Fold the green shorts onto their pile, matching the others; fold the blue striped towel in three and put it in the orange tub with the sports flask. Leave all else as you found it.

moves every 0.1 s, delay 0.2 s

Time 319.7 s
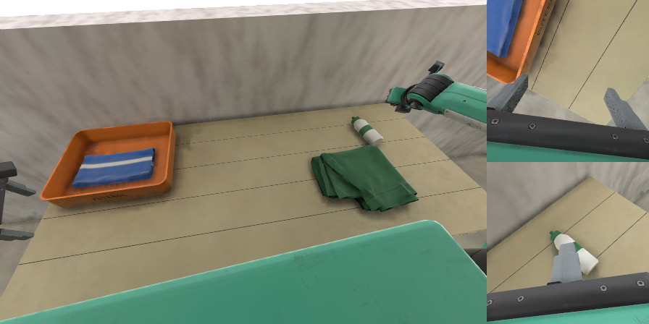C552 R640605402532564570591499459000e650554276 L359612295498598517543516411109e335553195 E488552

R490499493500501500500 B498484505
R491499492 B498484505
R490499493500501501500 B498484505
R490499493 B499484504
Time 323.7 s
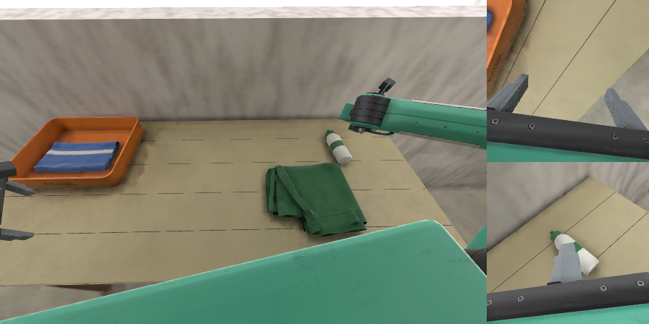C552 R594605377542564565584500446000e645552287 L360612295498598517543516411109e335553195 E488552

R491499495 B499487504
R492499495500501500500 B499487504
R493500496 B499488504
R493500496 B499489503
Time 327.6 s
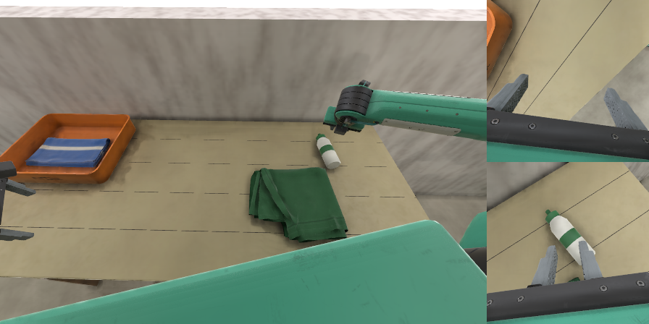C552 R582615376530584545590491457031e640551297 L360612294498598517543516411109e335553195 E488552

R504514505486493505508
R503514505486493504500
R504514505486493504509
R504514505485492504500e490498514
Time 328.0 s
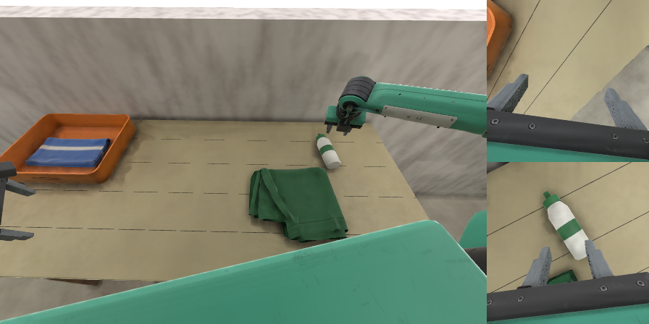C552 R584621378520594528595489470048e639551300 L360612294498598517543516411109e335553195 E488552

R504514505485492504508
R504513505486493504500
R504513505486493504509
R504513505486493504500
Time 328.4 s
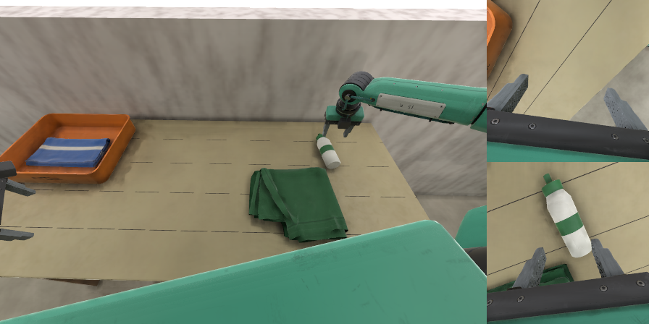C552 R585626381513599511598489482065e636551304 L360612294498598517543516411109e335553195 E488552

R504512505486493504509
R505513505485493503500
R505512505486492503508
R505512505486492504500
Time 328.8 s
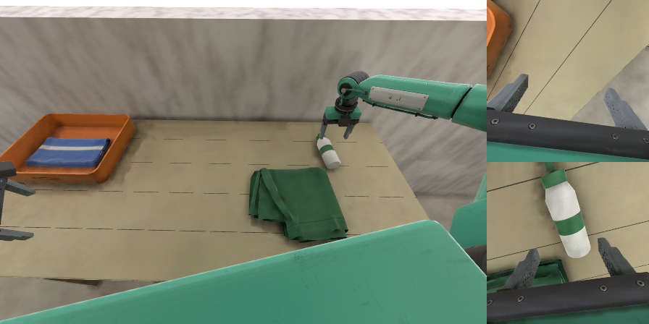C552 R587632383507599491600493494083e631552310 L360612294498598517543516411109e335553195 E488552

R505511505486493504504
R504509503489495503500
R502506502493496502500
hold
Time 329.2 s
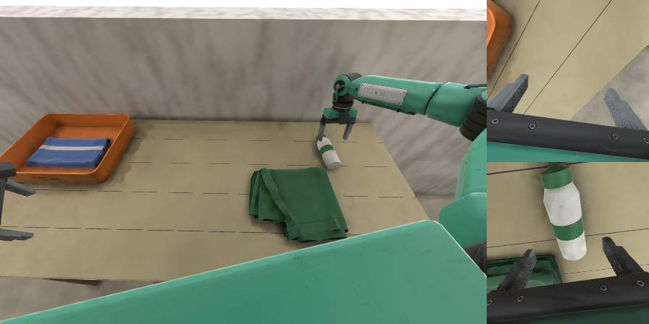C552 R589638385503595469600499507095e621557320 L360612294498598517543516411109e336553194 E488552

R500500499499499500500
hold
hold
hold
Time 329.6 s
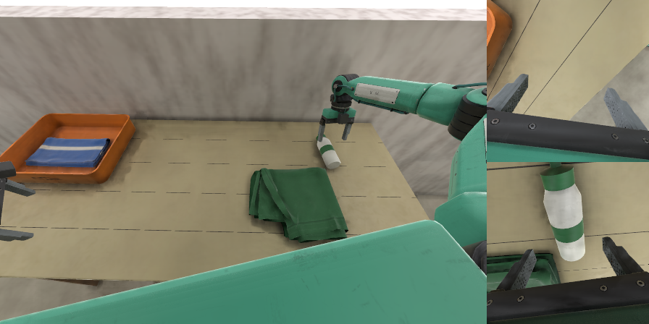C552 R589639386503594466600500509095e619558322 L360612294498598517543516411109e336553194 E488552

R501505499499500500500
R501512499498500499497
R500518498496501499500
R500521499496501500500
R500523498496500500500
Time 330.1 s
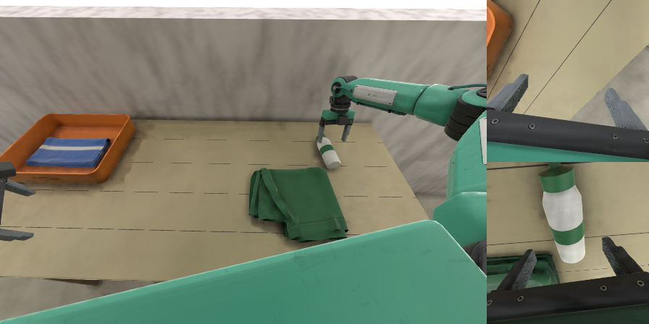C552 R589641386503593465600500509092e618559323 L360612294498598517543516411109e336553194 E488552

R500523498496500499500
R501524498495500499500
R500523498496500500497e481514512
R500518498497500500497
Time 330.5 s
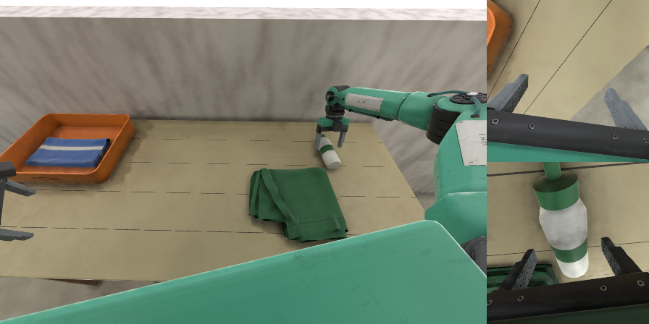C552 R589651385504591458600500508092e613565326 L360612294498598517543516411109e336553194 E488552

R500512499498500499500
hold
R501501499
hold
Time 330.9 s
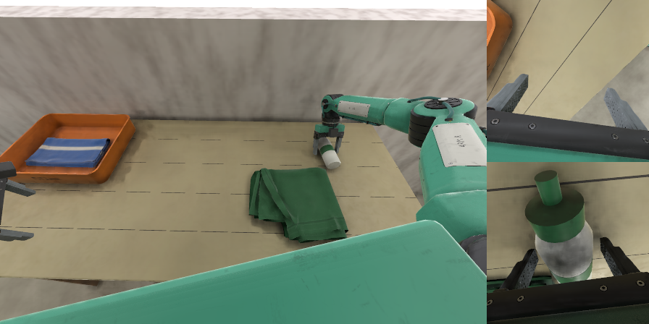C552 R589660385504588453600499508089e606570329 L360612294498598517543516411109e336553194 E488552

hold
R500499499
hold
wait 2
R500499499500500500473
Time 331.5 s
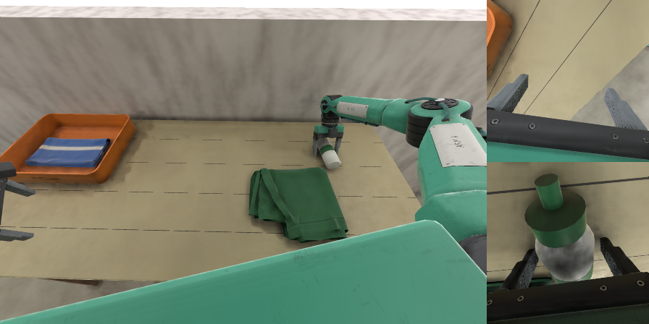C552 R589660385505588453600499508089e607570329 L360612294498598517543516411109e336553194 E488552

hold
hold
hold
R501499499500500501493
hold
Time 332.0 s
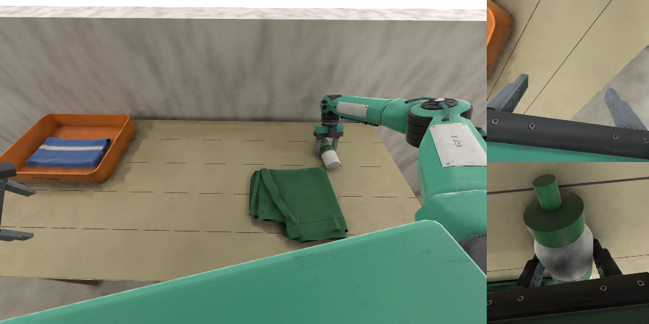C552 R589660385505588453600499508062e607570329 L360612294498598517543516411109e336553194 E488552

hold
hold
R500499499500500500490
R500499499500500500490
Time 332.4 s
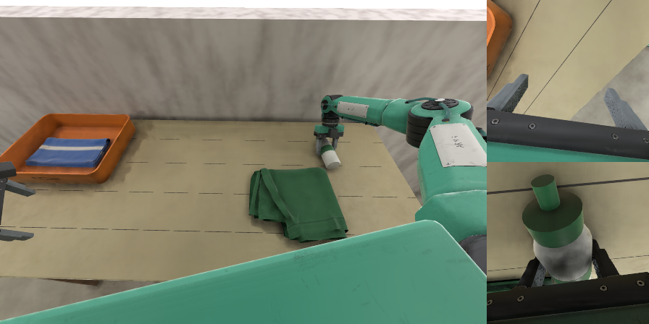C552 R589660385504588453600500508057e607570329 L360612294498598517543516411109e336553194 E488552

R500499499500500500490
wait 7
R500497499
R500495499
R500492499
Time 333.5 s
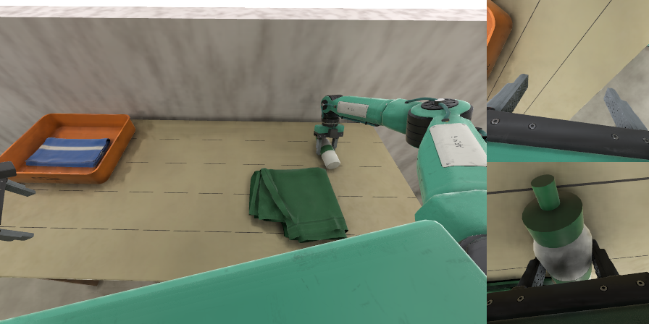C552 R589660385504588453600500508057e607570329 L360612294498598517543516411109e336553194 E488552

R500491498
R500490499
R500491499
R500492499
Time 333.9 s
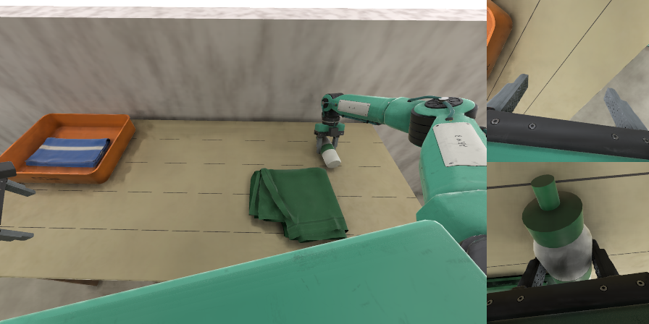C552 R589657385504588453600500508057e608568329 L360612294498598517543516411109e336553194 E488552

R500494499
hold
hold
hold
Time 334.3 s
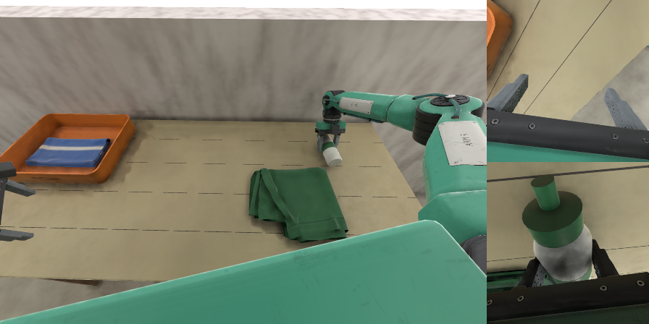C552 R589654385504588453600500508057e609567328 L360612294498598517543516411109e336553194 E488552

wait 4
R500489500503500501500
R499477501506499503500
R497467503510497504500
R494465504511496505500
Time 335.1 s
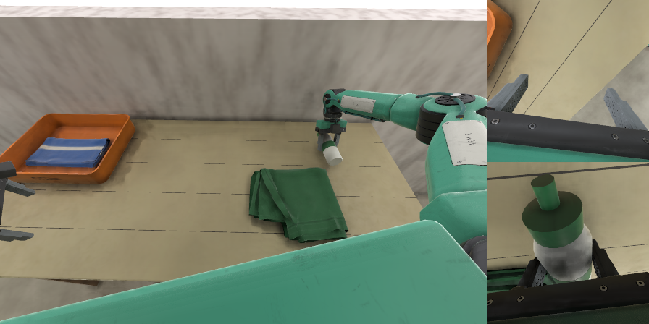C552 R588652385503589455600501508057e610566328 L360612294498598517543516411109e336553194 E488552

R491468505512496505500
R488475506512497505500
R483479506512497505500
R478480507512496505500
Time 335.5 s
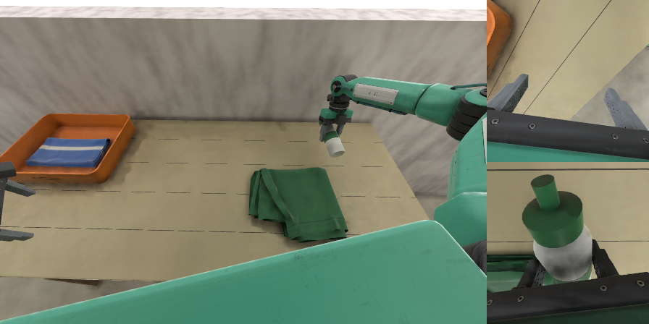C552 R585639387499596471599505514057e619558322 L360612294498598517543516411109e336553194 E488552

R473481507512496505500
R468483507512496505500
R463483507512496506500e499492500
R461484507512496506500
